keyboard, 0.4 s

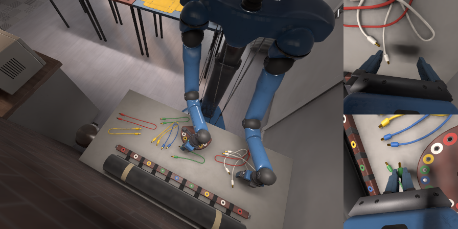R 63 1003 243, -42 91 -3, 53 28 80, 14. L 426 1003 51, 0 100 0, 90 0 -43, 94. Base. Camera 1080, -1 90 43, 100 1 0

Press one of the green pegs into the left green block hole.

R> d34 r15 w12 k18 e16 l13 x14
